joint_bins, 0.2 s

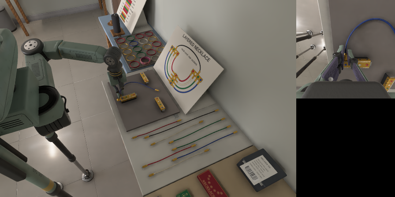R joints -100 100 83 132 78 88 56, 521 192 846, 0 0 -100, 100 4 0, 7. Torso joints 609. Base. Camera 441 -496 1593, 21 61 -77, 94 -35 -2

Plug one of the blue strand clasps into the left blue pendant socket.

127 128 129 127 129 128 129 1 128 128 128 128
